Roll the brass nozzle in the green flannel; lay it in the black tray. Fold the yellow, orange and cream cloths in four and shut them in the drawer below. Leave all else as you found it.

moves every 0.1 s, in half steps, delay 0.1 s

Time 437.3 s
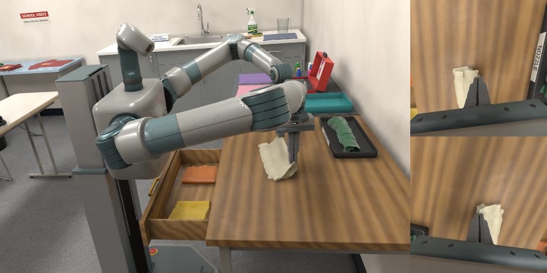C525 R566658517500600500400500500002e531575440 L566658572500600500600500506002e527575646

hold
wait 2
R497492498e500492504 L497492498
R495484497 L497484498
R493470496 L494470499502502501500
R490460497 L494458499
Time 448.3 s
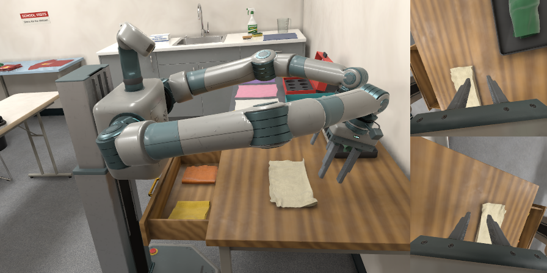C525 R583649473467594502406467499053e529580429 L593649528465594505590535475054e550582579

R446488513507464488504 L491490488490536494504
R438488515508464486500 L491488488488536493500
R433484519508464486504 L487486486487538495504e498492503
R432484521508462486500 L487486486487538495500e498492503
R433486523508462486505 L487486483487538495505e497490501
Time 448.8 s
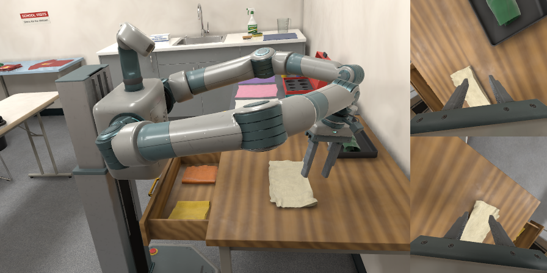C525 R572647475476597500406477474061e524576419 L591648525470595506582529451061e550580581

R437488521508462486500 L487488483487538495500
R440490523508462486504 L486490480487538495504
R448492521507462488500 L486492480487536495500
R456494523505464487500 L485494482487536495500
R465498524503464488500 L483498481489536496500
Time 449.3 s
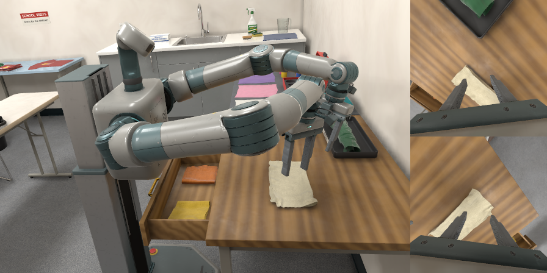C525 R558645480488599500417490446070e518573410 L589645521476597504564519426070e550578583

R470500527500464488503 L482502480491536495503
R474504533499464490500 L477506475493536496500e500500488
R477508540497464489500 L472508472494536494500
R478512545497462489500 L469510470492536493500
R481514549497462489503 L465512468492536493503
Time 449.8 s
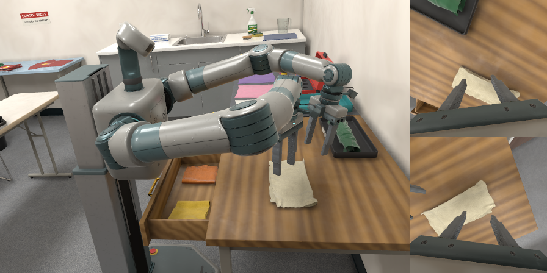C525 R551646487498600498437498422073e519573412 L584647515482598504539511409073e549578583

R483514553497462489500 L466514466491534495500
R485516554497464489500 L466516466493534496500
R486516552497464489500 L466516466493534496500
R486514548497466489503e518500536 L468514467494534494503
R489512542497466489500 L472512472494534494500
